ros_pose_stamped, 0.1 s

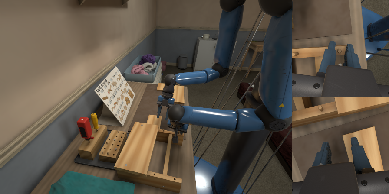R 360 -12 114, 11 38 -92, 99 -11 8, 40. L 260 76 106, -14 -48 -86, -96 28 0, 20. Base. Camera 325 693 681, 16 -84 -52, -98 -19 0
right_pose: {position: {x: 0.3596, y: -0.0122, z: 0.1143}, orientation: {x: -0.723, y: -0.660, z: -0.176, w: 0.105}}
right_gripper: {position: 0.0396}
left_pose: {position: {x: 0.2603, y: 0.0760, z: 0.1057}, orientation: {x: 0.580, y: -0.771, z: 0.156, w: 0.211}}
left_gripper: {position: 0.0200}
base: {forward: 0.0000, left: 0.0000, turn_left: 0.000}

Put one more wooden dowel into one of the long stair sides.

right_pose: {position: {x: 0.3601, y: -0.0121, z: 0.1139}, orientation: {x: -0.723, y: -0.660, z: -0.175, w: 0.106}}
left_pose: {position: {x: 0.2598, y: 0.0756, z: 0.1187}, orientation: {x: 0.580, y: -0.771, z: 0.155, w: 0.211}}
base: {forward: 0.0002, left: 0.0000, turn_left: 0.000}
